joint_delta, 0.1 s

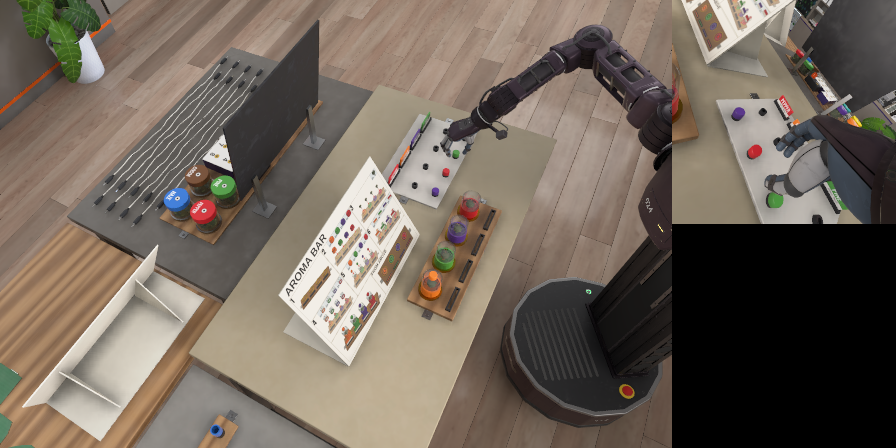R joints 98 83 -113 110 60 -45 44, 471 -371 86, 1 0 -100, 100 -5 1, 32, tips 13 17 105, 20 61 106, 5 61 105, -9 34 56, -18 32 51. Torso joints 664. Base. Camera 798 572 1201, 3 -55 -83, -99 7 -8

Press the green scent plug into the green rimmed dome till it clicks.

R477536494451547554405501t500500500i500500500m500500500r500500500l500500500 B500500500
